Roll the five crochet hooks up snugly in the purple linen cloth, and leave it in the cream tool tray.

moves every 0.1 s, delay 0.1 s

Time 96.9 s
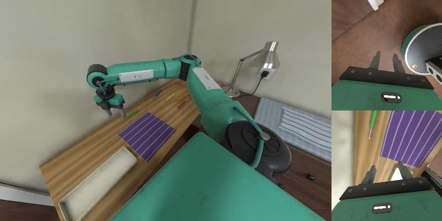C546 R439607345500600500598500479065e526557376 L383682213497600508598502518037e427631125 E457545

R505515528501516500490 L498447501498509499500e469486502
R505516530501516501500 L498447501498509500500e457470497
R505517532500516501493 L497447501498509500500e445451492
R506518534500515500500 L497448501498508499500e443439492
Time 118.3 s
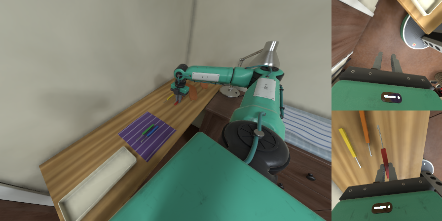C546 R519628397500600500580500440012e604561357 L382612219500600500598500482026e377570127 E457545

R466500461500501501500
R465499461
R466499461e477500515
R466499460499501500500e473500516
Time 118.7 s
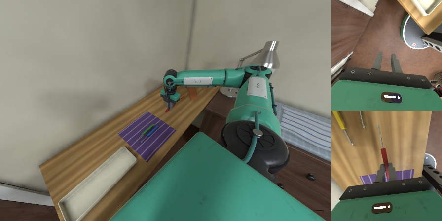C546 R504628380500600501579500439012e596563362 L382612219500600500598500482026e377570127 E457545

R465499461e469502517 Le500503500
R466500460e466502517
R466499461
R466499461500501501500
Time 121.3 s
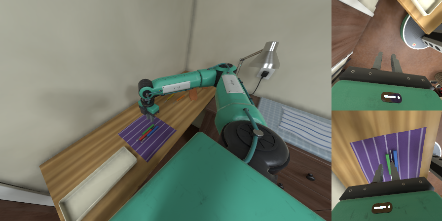C546 R480628362500600499579500438024e573564373 L382612219500600500598500482026e377571127 E457545

R522499546
R522499546501499500505
R522500546
R522499546500499500503
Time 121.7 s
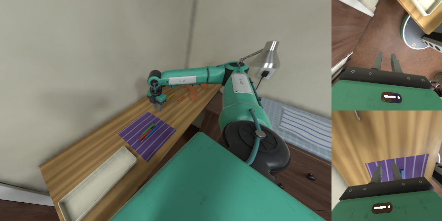C546 R487628381500600499580500439029e580563371 L382612219500600500598500482026e377570127 E457545

R522499547
R522499547501499500503
R521499546
R521499546501499500500
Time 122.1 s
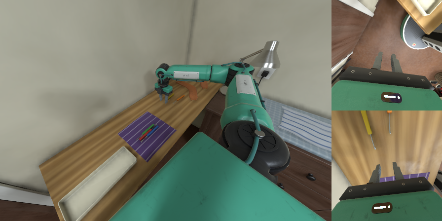C546 R497628402500600499580500441035e583563369 L382612219500600500598500482026e377569127 E457545

R521499545
R521501544e490498505
R519506540501499499500
R515510534
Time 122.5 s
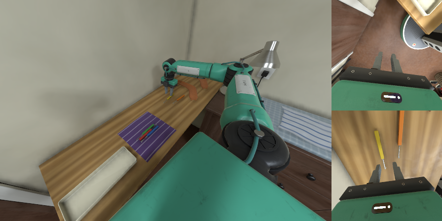C546 R505629423500600499581500441035e582563370 L382612219500600500598500482026e377569127 E457545

R509516520
R504519508
R501512502
hold
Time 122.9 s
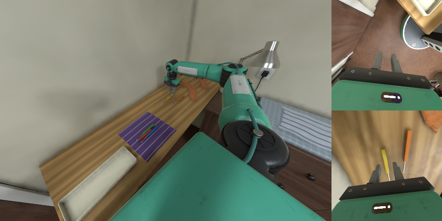C546 R510636433500600500581499442035e578565371 L382612219500600500598500482026e377569127 E457545

R500499499
hold
R500501498500500500497
R497508496500499500500
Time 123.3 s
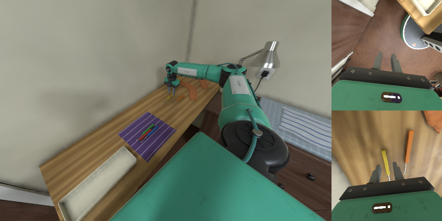C546 R510637433500600500581500442035e578565371 L382612219500600500598500482026e377569127 E457545

R494514494
R495516496500499501500
R498514498
R500508498
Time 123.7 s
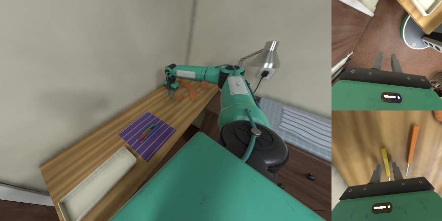C546 R508642432500600500582500443032e577567371 L382612219500600500598500482026e377569127 E457545

hold
hold
R500498500500500500468
hold
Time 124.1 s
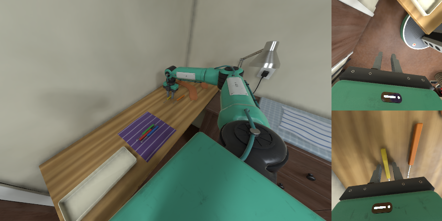C546 R508644431500600500582500443032e576568371 L382612219500600500598500482026e377569127 E457545

R500499499
hold
hold
hold
R501483499
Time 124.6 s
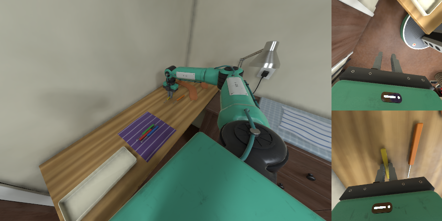C546 R508644431500600500582500443012e576568372 L382612219500600500598500482026e377569127 E457545

R500468497
R495462486500501500500
R489466474
R484479464500501500500
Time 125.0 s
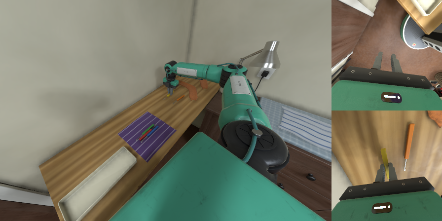C546 R507633429500600500582500443012e579565371 L382612219500600500598500482026e377569126 E457545

R481492456500501500500e504495499
R480499453500501500500
R479499453
R480500452499501500500
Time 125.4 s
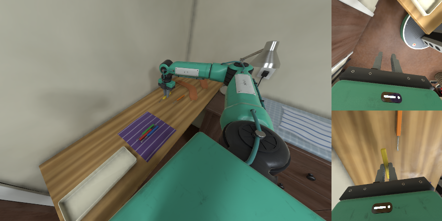C546 R499628411500600501581500442012e582562370 L382612219500600500598500482026e377570127 E457545

R480500452499502500500
R480500453
R479499453500501500500
R480499453500501500500e485499506
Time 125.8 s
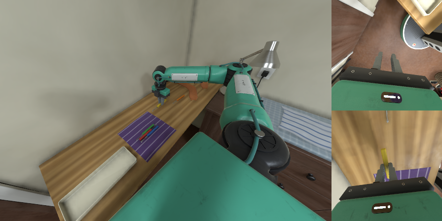C546 R490628390500600501580500440012e581563370 L382612219500600500598500482026e377570127 E457545

R480500453499501501500
R480499453499501501500
R480500454500501500500
R481504456500501500500
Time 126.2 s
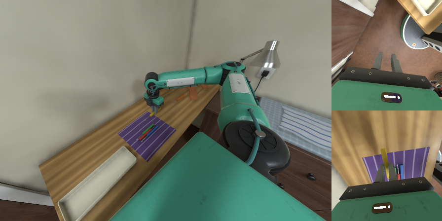C546 R482627369500600500579500439012e574563373 L382611219500600500598500482026e377570127 E457545

R483510461
R489518473
R495525485
R499523494
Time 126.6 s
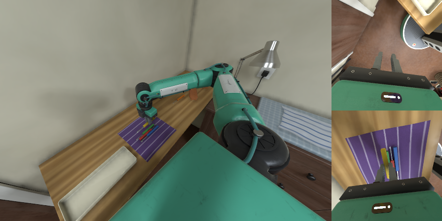C546 R475632353500600501578500438012e565566375 L382611219500600500598500482026e377570127 E457545

R501518498e496504500
R501509499
R501502500500500500510
R501500500500500500508
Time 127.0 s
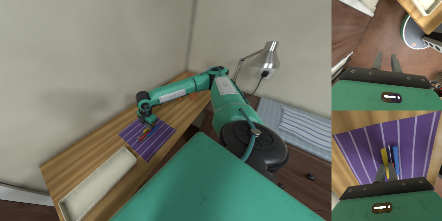C546 R474641351500600500578500438012e563569375 L382612219500600500598500482026e377569127 E457545

hold
hold
hold
hold
R502484501 L511501510500501500500e492538520
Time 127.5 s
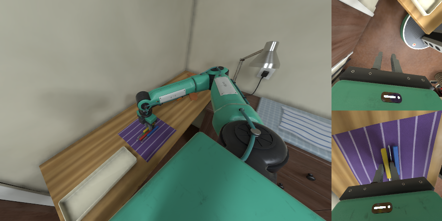C546 R474641351500600500578500438020e563570375 L382612219500600500598500482026e377569127 E457545

R505469505500501500500 L522503523500503500500e483557540
R513470516 L528504533500505500500e477547554
R522478529500501500500 L532503536500507500500e477532559
R529487536 L535503537500507500500e479521561
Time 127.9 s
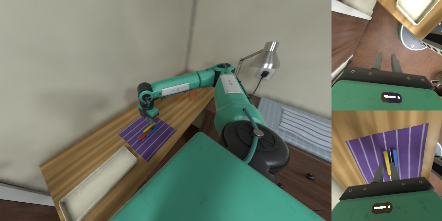C546 R478630357500600500578500437020e568565375 L391614230500600500597500477026e371586141 E457545

R531494538500501500504 L535504537500507500500e480509561
R531498540 L534504537501508500500e483502561
R530499540500501500500 L534504537501509500500e485496561
R530499539500502500500 L534504537501509500500e488489562
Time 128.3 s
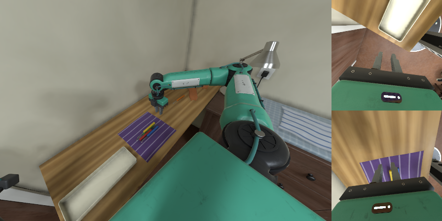C546 R491628374500600500577500436024e582563370 L406616247500600500594500465026e362592168 E457545

R530499539500502500505 L534504537500508499500e491484561
R530499539 L534504536500508499500e495478561
R530499538501501500503 L533504536501508499500e500477559
R531499538501502500500 L533504537501508499500e504479558
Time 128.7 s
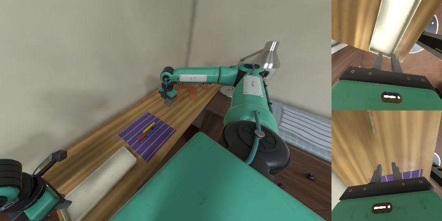C546 R504628392500600500575500434032e591562365 L421618263499600499588500453026e357585196 E457545

R530498538500502500503 L533505536501508499500e510483557
R530498539 L533505536501508499500
R530499539501501499500 L532504535501507499500
R529500538501502499500 L530503532501506499500
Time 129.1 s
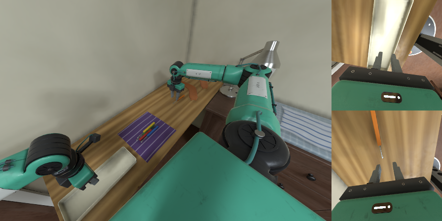C546 R517628410499600499574500433035e596562362 L435620280500600500582500443026e361578222 E457545

R528501536 L526503528501505500500
R525505532 L521503522
R520510526 L516502516500501499500
R512515515501501500500 L509500508500501499500
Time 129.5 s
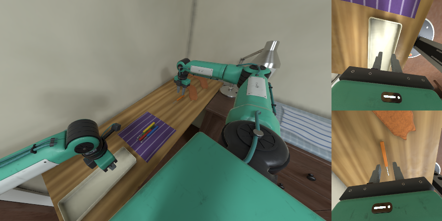C546 R528631426500600499573500432035e595562362 L445622292499600500579500438026e369579239 E457545

R505517505 L502499502
R501511500
hold
hold
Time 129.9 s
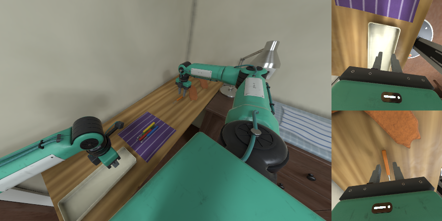C546 R530637429500600500572500431035e594564363 L446622294500600500578500438026e371580242 E457545

hold
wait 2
R499498498 L499499498
hold
hold
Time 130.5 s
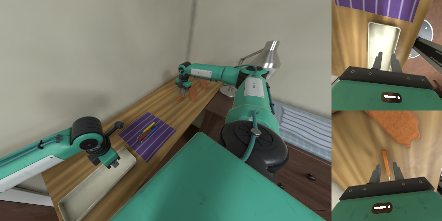C546 R530637429500600500572500431035e594564363 L446622294500600500578500438026e371580242 E457545

R500498499
hold
R500500498500500500497
R497507496
R494514494
R495515495
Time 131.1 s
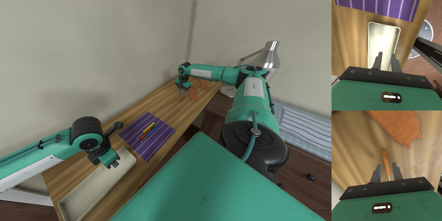C546 R530638429500600500572500431032e594564363 L446622294500600500578500438026e370580242 E457545

R498513497e494499504
R500507498e495499503
R500500499500500500500
hold
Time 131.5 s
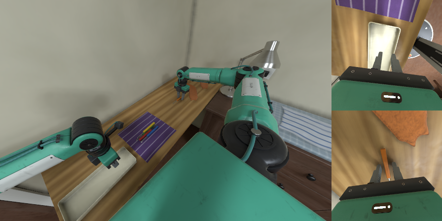C546 R528644428500600500572500431032e593565364 L446622294500600500578500438026e371580242 E457545

hold
R500498499500500500468
hold
hold
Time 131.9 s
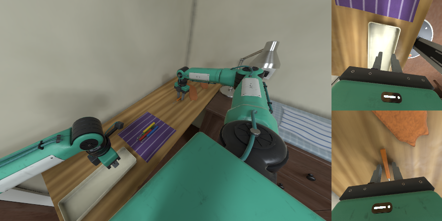C546 R528644428500600500572500431020e592565364 L446622294500600500578500438026e371580242 E457545

hold
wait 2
R500482498
R498465495
R491462484500499500500
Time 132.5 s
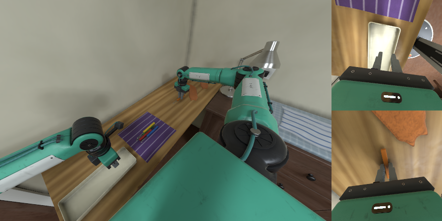C546 R528641427500600500572500431012e593564363 L446622294500600500578500438026e371580241 E457545

R483468471
R477481461500499499500
R473493456500498500500
R471499453
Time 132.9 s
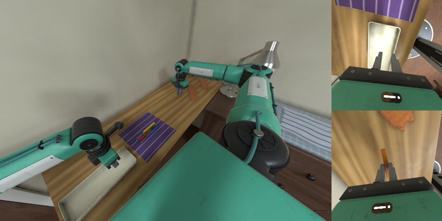C546 R522628417500600500573500432012e597562361 L446622294500600500578500438026e370580242 E457545

R471500453500499500500
R471499453500498500500
R471499453e490499507
R471499453499498500500e486497509
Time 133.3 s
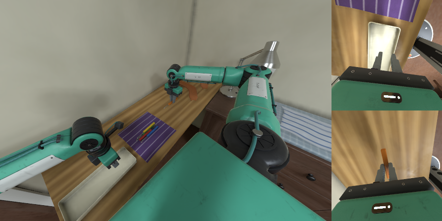C546 R508628394500600501575500434012e595562363 L446622294500600500578500438026e371580242 E457545

R471499453e483500510
R471499453500499500500
R472499453500498500500
R472499453
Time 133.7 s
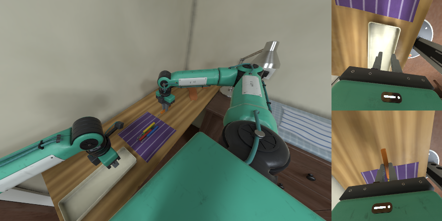C546 R497628375501600501576500436012e589562366 L446622294500600500578500438026e371580242 E457545

R472500453499499501500
R473502455500499501500
R475506458500499500500e463505512
R482516470e471506509
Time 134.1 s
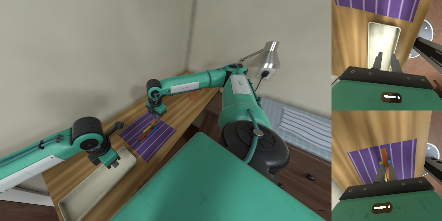C546 R485629355500600501578500437012e576565371 L446622294500600500578500438026e371580242 E457545

R489525482
R496525492
R499518497
R501510498
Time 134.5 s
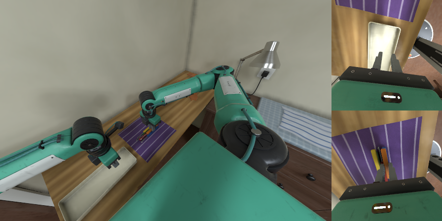C546 R480638346501600500578500438012e567569374 L447622294500600500578500438026e371580242 E457545

R500502499500499500510
R500499499500499500508
hold
hold
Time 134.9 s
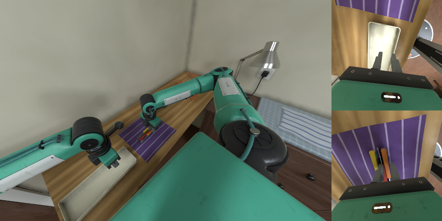C546 R480641346501600500579500438020e567570374 L447622294500600500578500438026e371580242 E457545

hold
hold
R503486499 L513503505
R510474499 L527507511
R525475499 L537509515
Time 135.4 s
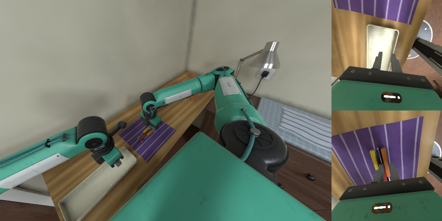C546 R481637346501600500579500438020e568569374 L451623296500600500578500438026e373580244 E457545

R538484499500501501503 L541510517
R544493498 L542511518
R545499498 L541513518501500500500
R540505498 L535515515
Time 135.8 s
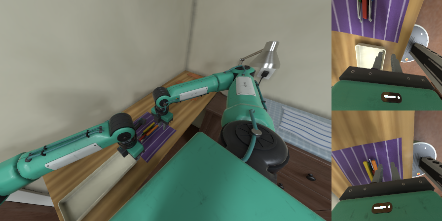C546 R498632346499600500578501438023e585565368 L468629304500600499578500438026e385584259 E457545

R532510498 L528516512
R519515499 L518519507
R508518499 L508519503
R502511499 L502511500
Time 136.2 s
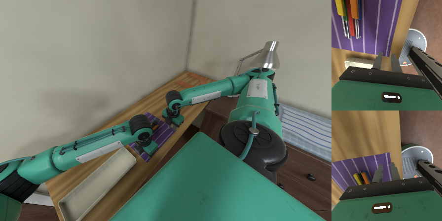C546 R509638346499600500578500438023e599564359 L478638310500600500578500438026e397589267 E457545

L500503499
hold
hold
R499507498 L500506498
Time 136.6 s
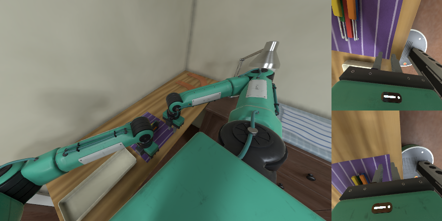C546 R510639346500600500578500438023e600565359 L479639310500600500578500438026e397590267 E457545

R498514497 L499513498
R499515497 L498515499
R500511498 L499511499
R500506499 L500505498
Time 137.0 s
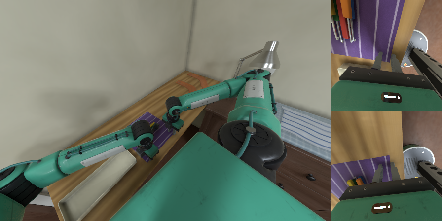C546 R509645346500600500578500438023e598566360 L478644309500600500578500438026e397592265 E457545

hold
L500502499500501500497
hold
hold
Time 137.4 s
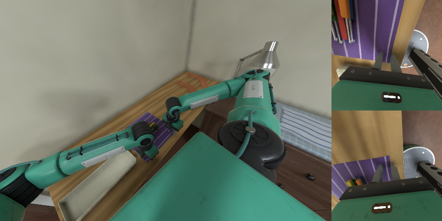C546 R509645346500600500578500438023e598566361 L478645310500600500578500437023e397593266 E457545

hold
R500504499501500500490 L499501499500500500490
R501504500501500500490 L499501498500500500490
R500504501500500500492 L499502498500500500493
R500504501500501500493 L499501499500500500493
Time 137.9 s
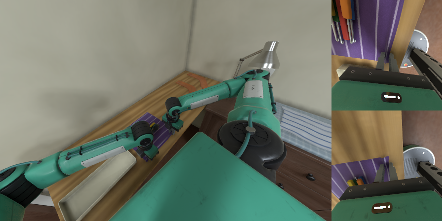C546 R509645346500600500578500438014e598566361 L478645310500600501578500437013e397593266 E457545

R500503501500501500495 L498501500
R500502501 L499500500
R499497501 L499496499
R499492500 L498492499500500500495
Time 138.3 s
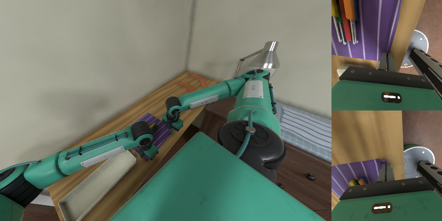C546 R509645346500600500578500437002e598566361 L478645310500600501578500437003e396593265 E457545

R499487499 L498487499e499490503
R499485499 L499486499
R500490499 L500490499
hold
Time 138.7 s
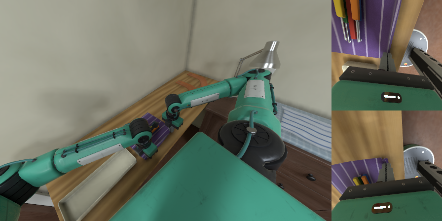C546 R509640346500600500578500437002e598565360 L477640310500600501578500437002e396590266 E457545

hold
hold
R500499499
R499497500 L500498499
R495490503 L495491503
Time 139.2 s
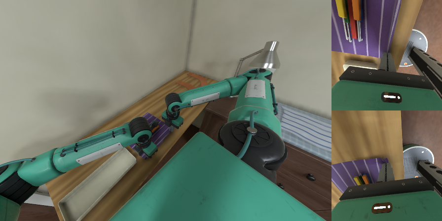C546 R509639347500600500578500437002e598565360 L477639310500600500578500437002e396589266 E457545

R490483506e491496506 L490483507
R485479509e486493509 L486479510
R483479512e485496509 L484479512
R482482513 L483483514
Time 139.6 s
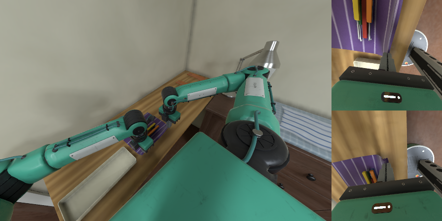C546 R504632350500600500578500437002e595563362 L473632314500600500578500437002e394586266 E457545

R481486515 L481487516500500501500
R478491516 L479491516
R477495517 L477495517
R478501517 L477502517
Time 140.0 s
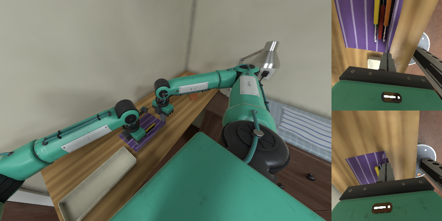C546 R494628357500600500578500437002e588563366 L464627321500600500578500437002e391581265 E457545

R479507516501500500500 L479508516
R481513514 L482514514
R484518512e482504507 L485518511
R489519508 L489519508
